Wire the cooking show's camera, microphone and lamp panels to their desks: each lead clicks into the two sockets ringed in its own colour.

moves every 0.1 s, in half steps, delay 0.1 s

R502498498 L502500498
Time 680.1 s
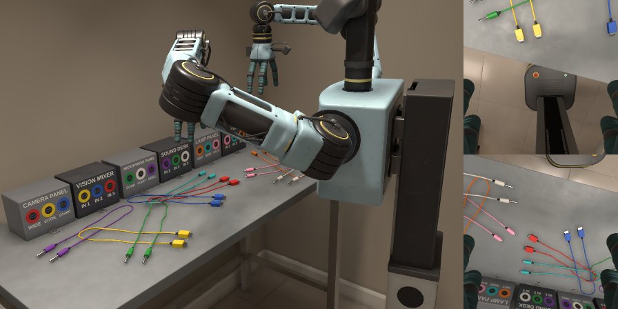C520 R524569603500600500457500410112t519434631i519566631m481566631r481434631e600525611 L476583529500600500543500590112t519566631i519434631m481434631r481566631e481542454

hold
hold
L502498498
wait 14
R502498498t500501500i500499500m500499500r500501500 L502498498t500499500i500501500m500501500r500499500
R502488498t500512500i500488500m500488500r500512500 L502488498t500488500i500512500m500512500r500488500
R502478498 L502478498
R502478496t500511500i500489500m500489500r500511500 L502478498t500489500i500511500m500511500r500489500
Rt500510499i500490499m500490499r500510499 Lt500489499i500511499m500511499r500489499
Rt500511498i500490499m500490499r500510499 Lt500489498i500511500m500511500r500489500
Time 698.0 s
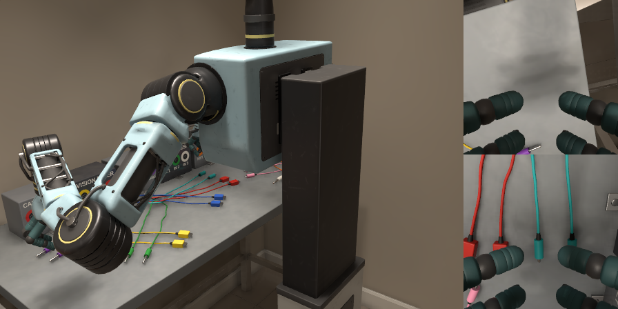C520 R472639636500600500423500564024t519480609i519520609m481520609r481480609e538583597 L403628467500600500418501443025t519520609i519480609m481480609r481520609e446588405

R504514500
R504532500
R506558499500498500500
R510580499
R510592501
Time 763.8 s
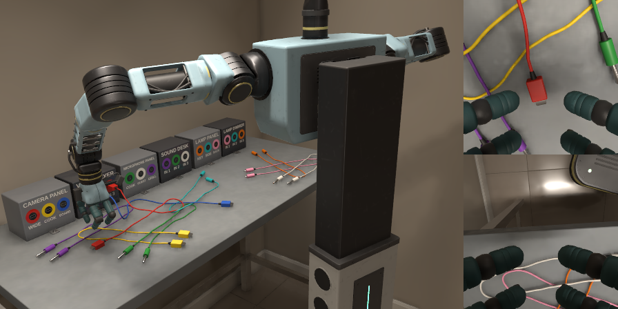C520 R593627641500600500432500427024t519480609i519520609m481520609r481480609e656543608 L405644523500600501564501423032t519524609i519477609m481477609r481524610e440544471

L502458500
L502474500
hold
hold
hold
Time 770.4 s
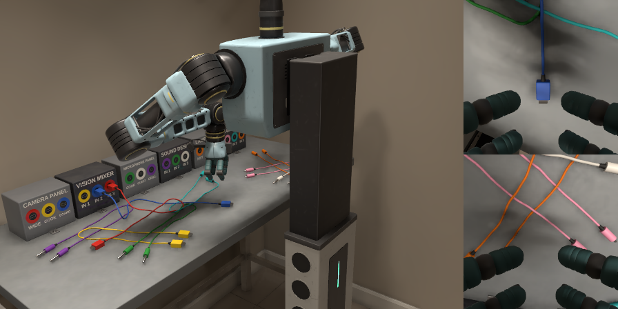C520 R532627665500600500458500409024t519480609i519520609m481520609r481480609e602543653 L485638581500600500514500599029t519522609i519478609m481478609r481522609e432586526

L500514498
L500532500
L498562500500498500500
L498584502
L498594502502498500500
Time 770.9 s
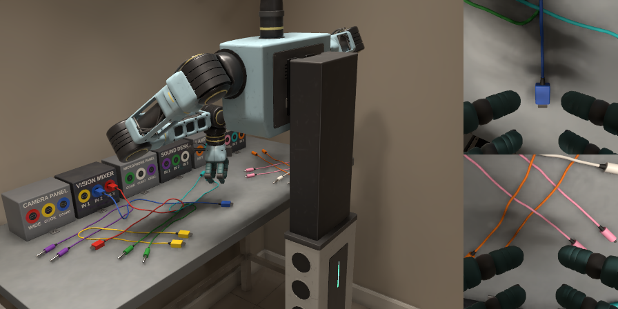C520 R532627665500600500458500409024t519480609i519520609m481520609r481480609e602543653 L485643581500600499514501599029t519522609i519478609m481478609r481522609e433587525

L500594500
L500580498
L500564496t500495500i500505500m500505500r500495500
L500544496
L500528498t500495500i500505500m500505500r500495500
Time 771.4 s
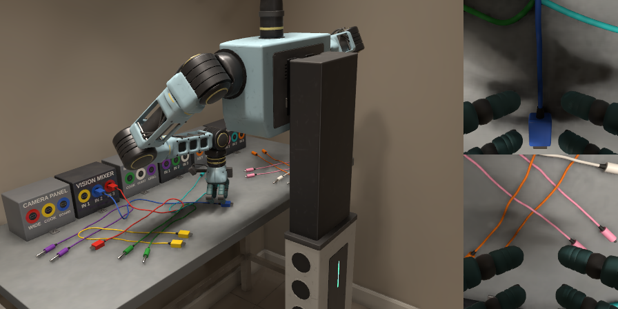C520 R532627665500600500458500409024t519480609i519520609m481520609r481480609e602543653 L485660581500600500513500599027t519522609i519478609m481478609r481522609e436591524

Lt500495500i500505500m500505500r500495500
Lt500495500i500505500m500505500r500495500
Lt500495500i500505500m500499500r500501500
Lt500495500i500505500m500499500r500501500
Lt500495500i500505500
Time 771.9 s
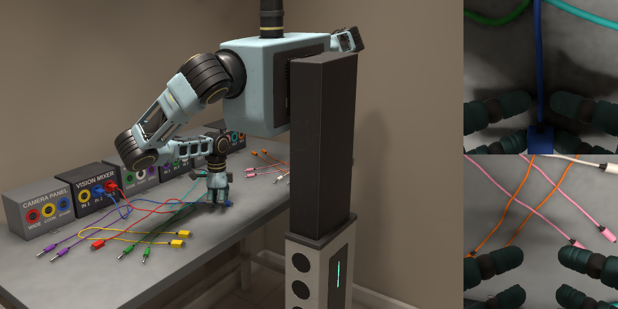C520 R532627665500600500458500409024t519480609i519520609m481520609r481480609e602543653 L485663581500600500513500599011t519513609i519486609m481483609r481517609e437592524

Lt500495500i500505500
Lt500495500i500504500
Lt500495500i500505500
Lt500497500i500502500
Lt500494495i500510493m500510494r500489494
L500498496t500488488i500518483m500520484r500480484
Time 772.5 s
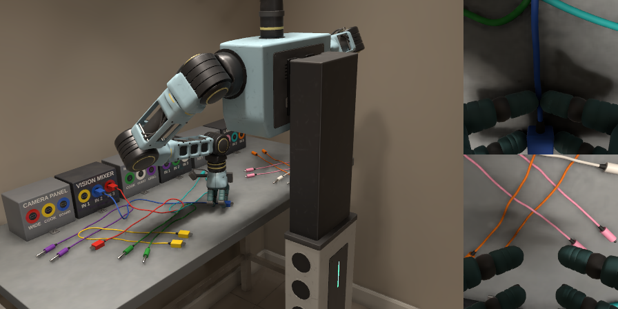C520 R532627665500600500458500409024t519480609i519520609m481520609r481480609e602543653 L485663582500600500513500599000t519507610i519490609m481482609r481518609e437592524

L500488496t500484483i500523474m500525476r500475476
L500466496t500485485i500523476m500523478r500477478
L500442496i500521479
L502416496t500487489i500519481
L502394498
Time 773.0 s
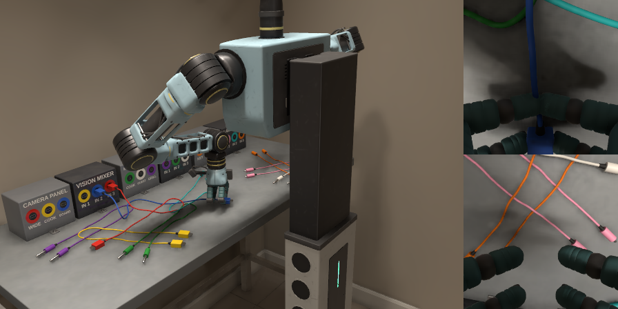C520 R532627665500600500458500409024t519480609i519520609m481520609r481480609e602543653 L485660581500600500513500599000t519504606i519494606m481485608r481515608e436591524

L496380497500490500500
L487372491498476500500t500487488
L472370485498450500500i500520480e479476490
L457370477498420500500e471470479
L440376469498396500500e456442471
